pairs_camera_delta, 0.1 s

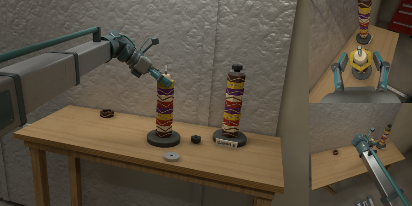R 43 -80 1113, 80 52 30, 15 31 -94, 70. Camera 506, 3 -95 -31

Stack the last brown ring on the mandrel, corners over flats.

position x=-16 y=+1 z=-3 rotation rx=+0.0 ry=+0.0 rz=+0.1
